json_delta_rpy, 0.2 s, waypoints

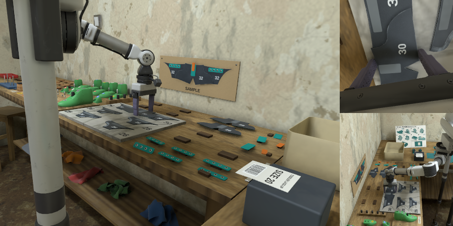R 704 103 25, -1 0 -100, -100 1 1, 88. Base. Camera -103 -539 280, 82 52 -24, 54 -84 6

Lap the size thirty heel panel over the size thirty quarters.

{"arm": {"position": {"x": 0.1, "y": 0.2, "z": 0.1}, "rotation": {"roll": 0.3, "pitch": -0.5, "yaw": 0.1}, "grip": 0.86}, "base": {"forward": 0.1, "left": -0.1, "turn_left": 0.0}}
